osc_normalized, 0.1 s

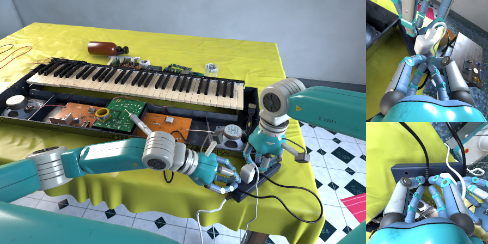R 458 -329 70, -2 0 -100, -3 100 0, 16, tips 0 -15 124, 14 0 124, 0 14 124, -15 0 124. L 405 -266 54, 15 -85 -50, -34 -52 79, 7, tips 0 11 123, 11 0 123, 0 -9 122, -11 0 123. Camera 36 -194 559, 74 13 -66, 18 -98 2

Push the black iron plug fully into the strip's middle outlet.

[0.000, 0.000, 0.000, 0.000, 0.000, 0.000, 0.54, 0.000, -0.040, -0.009, 0.050, 0.000, -0.008, 0.000, 0.034, -0.010, -0.032, 0.000, -0.010, 0.000, 0.000, 0.000, 0.000, 0.000, 0.000, 0.77, 0.000, 0.000, 0.000, 0.000, 0.000, 0.000, 0.000, 0.000, 0.000, 0.000, 0.000, 0.000]
